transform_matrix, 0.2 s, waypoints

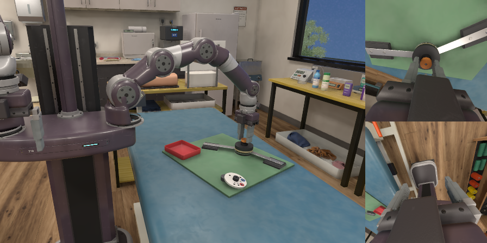R 341 -75 277, 0 0 -100, 0 -100 0, 94. L 24 702 78, 1 0 -100, -95 -33 -1, 37. Base. Camera 943 119 518, -90 29 -33, 30 95 1
right matrix: 1.000 0.000 -0.001 0.341 0.000 -1.000 -0.002 -0.075 -0.001 0.002 -1.000 0.277; gripper: 0.094
left matrix: 0.326 -0.945 0.005 0.024 -0.945 -0.326 0.004 0.702 -0.002 -0.006 -1.000 0.078; gripper: 0.037
base: 0.000 0.000 0.000

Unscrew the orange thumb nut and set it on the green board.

right matrix: 1.000 0.000 -0.001 0.341 0.000 -1.000 -0.001 -0.075 -0.001 0.001 -1.000 0.277
left matrix: 0.332 -0.943 0.005 0.024 -0.943 -0.332 0.003 0.702 -0.001 -0.006 -1.000 0.078; gripper: 0.023
